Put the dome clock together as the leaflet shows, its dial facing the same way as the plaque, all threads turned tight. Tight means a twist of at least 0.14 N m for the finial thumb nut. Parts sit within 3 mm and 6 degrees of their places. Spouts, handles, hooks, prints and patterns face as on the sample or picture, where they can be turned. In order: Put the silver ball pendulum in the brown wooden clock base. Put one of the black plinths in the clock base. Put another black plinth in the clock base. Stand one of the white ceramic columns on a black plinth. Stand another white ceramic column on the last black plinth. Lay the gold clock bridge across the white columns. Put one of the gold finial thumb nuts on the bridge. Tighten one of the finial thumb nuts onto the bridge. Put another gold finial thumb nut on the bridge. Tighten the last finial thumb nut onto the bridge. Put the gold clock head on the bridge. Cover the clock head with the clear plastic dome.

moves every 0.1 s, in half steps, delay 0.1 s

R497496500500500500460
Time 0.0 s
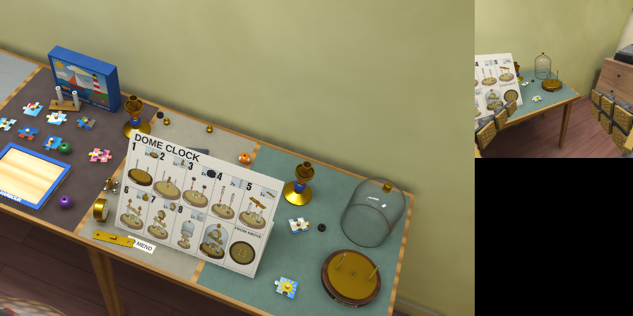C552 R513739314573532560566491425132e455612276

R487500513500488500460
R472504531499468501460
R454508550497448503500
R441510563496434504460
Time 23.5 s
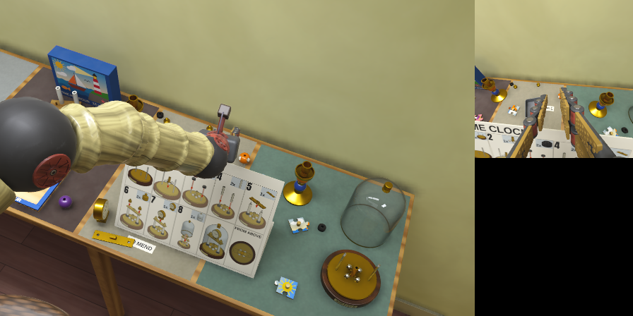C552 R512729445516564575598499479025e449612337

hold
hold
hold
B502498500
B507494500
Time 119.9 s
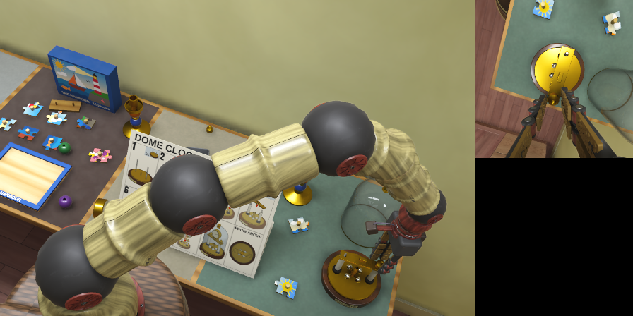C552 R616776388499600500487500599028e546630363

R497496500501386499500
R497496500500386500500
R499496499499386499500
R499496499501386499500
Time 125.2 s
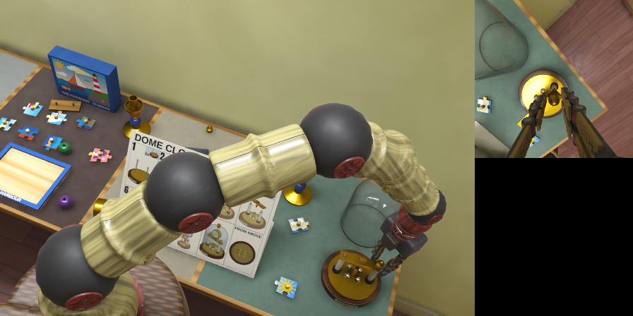C552 R616776388499600500552500414029e545631363

hold
R499498499500454500500
R499498499500408500500
R497496500501388499500
R496494499501386499500
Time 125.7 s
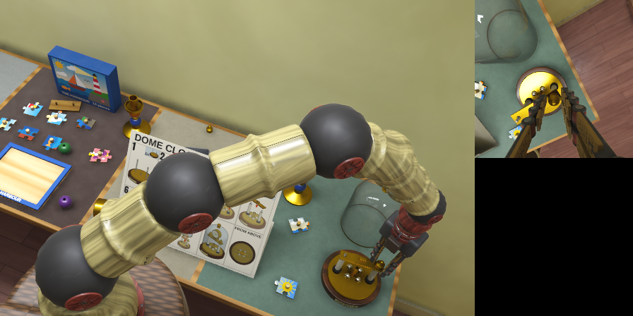C552 R616776388499600500576501435029e545631363

R497494497501386499500
R497496497500386500500
R499496499500386500500
R499498499500386500500
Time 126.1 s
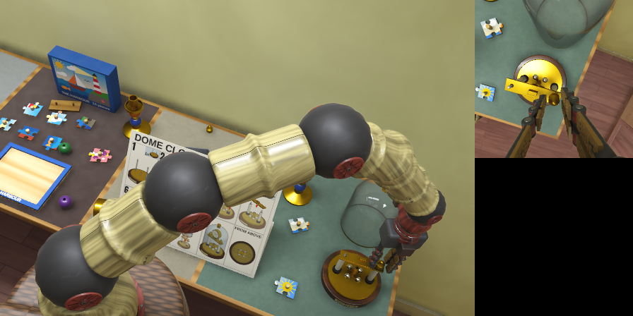C552 R616776388499600500599501513029e545631363

R499496499501386499500
R499496499501386499500
R497494497501386499500
R497496497500388500500
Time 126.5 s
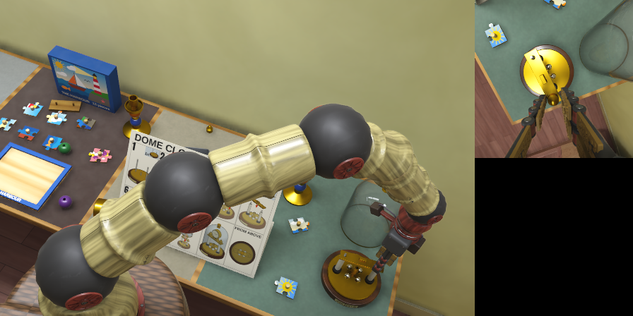C552 R616776388499600501557500582029e545631363

R499496499499388499500
R499498499500386497500
R496496499501386499500
R496496499500386500500
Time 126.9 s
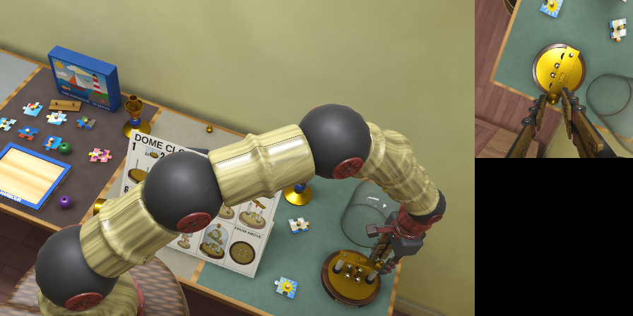C552 R616776388500600500477500597029e545631363

R499494499500386500500
R499496499500386500500
R497496497501386499500
R497498497501386499500
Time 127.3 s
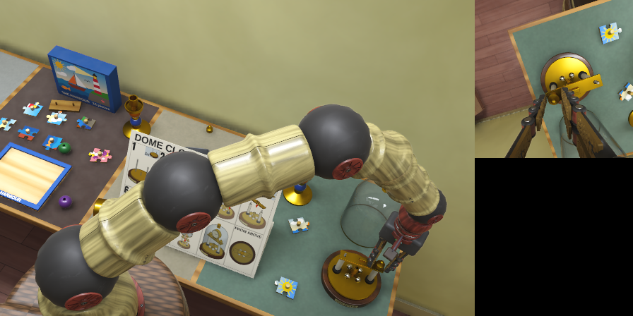C552 R616776388499600500412499548029e545631363

R497496497500388497500
R499496499499388499500
R497494500500386500500
R497496500500394500500
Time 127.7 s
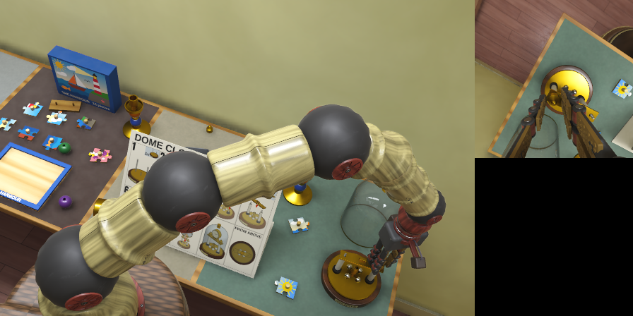C552 R616776387500600500405500468029e545631363

R499496499501432499500
hold
hold
R497496497500500500488
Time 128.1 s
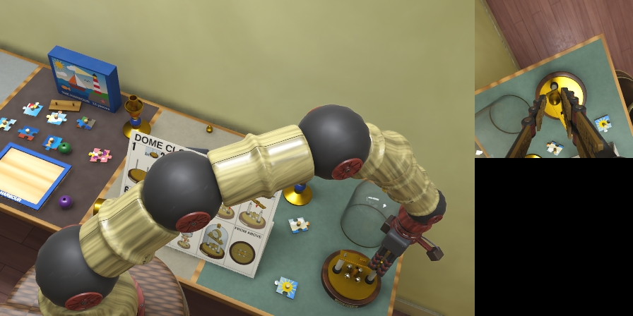C552 R616776388499600500433500426029e545631363

hold
hold
hold
hold
hold
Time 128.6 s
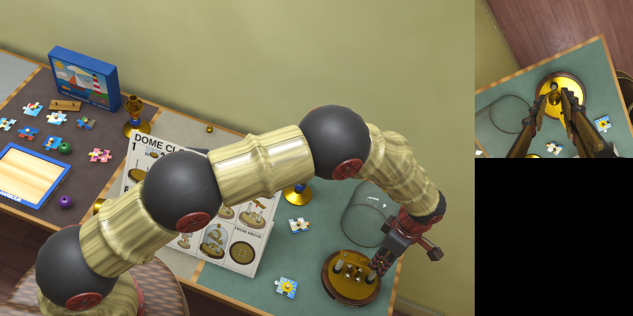C552 R616776388499600500433500425026e545632363

hold
hold
R497496500500508500500
R497496500500546500500
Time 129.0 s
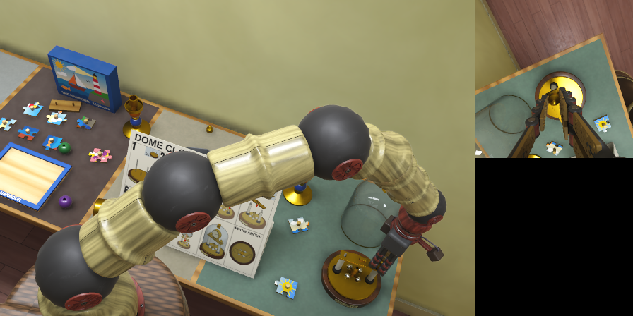C552 R616776387499600500433500426020e545632362

R497496500500588500500
R497496500500610500500
R497496500500614500500
R497496500500614500500
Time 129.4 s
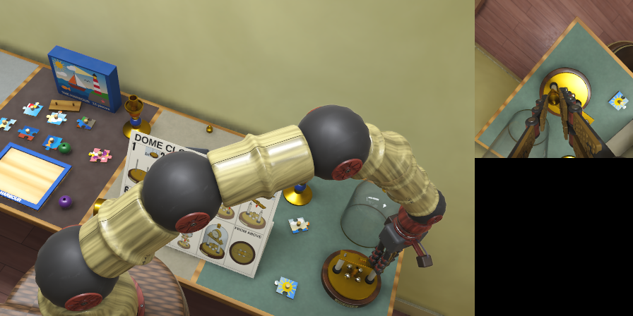C552 R616776387500600500405500470020e545632363

R497496500501614501500
R497496500501614501500
R497496500501614501500
R497496500500614500500
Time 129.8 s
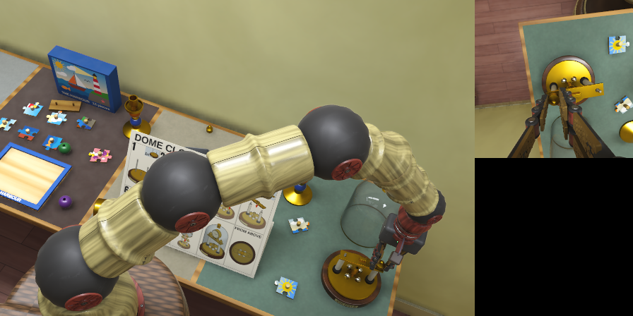C552 R616776387500600500414500551020e545632363

R497496500500614500500
R497496500501614501500
R497496500501614501500
R497496500501614501500
